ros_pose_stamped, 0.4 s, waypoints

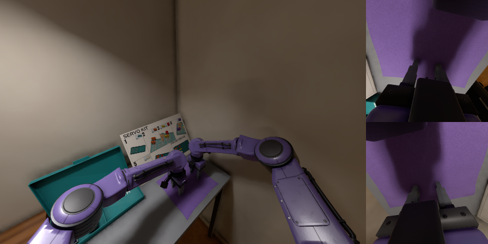R 601 -215 813, 0 0 -100, 88 48 0, 45. L 534 -92 813, 1 0 -100, -88 -48 -1, 44. Base. Camera 137 -22 1426, 85 -21 -47, -24 -97 0
right_pose: {position: {x: 0.6007, y: -0.2155, z: 0.8134}, orientation: {x: 0.510, y: 0.860, z: 0.000, w: 0.002}}
right_gripper: {position: 0.0446}
left_pose: {position: {x: 0.5344, y: -0.0917, z: 0.8135}, orientation: {x: -0.861, y: 0.508, z: -0.002, w: 0.002}}
left_gripper: {position: 0.0445}
base: {forward: 0.0000, left: 0.0000, turn_left: 0.000}

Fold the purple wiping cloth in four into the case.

right_pose: {position: {x: 0.6008, y: -0.2156, z: 0.8115}, orientation: {x: 0.510, y: 0.860, z: -0.001, w: 0.001}}
right_gripper: {position: 0.0388}
left_pose: {position: {x: 0.5348, y: -0.0908, z: 0.8113}, orientation: {x: -0.861, y: 0.508, z: -0.001, w: 0.003}}
left_gripper: {position: 0.0415}
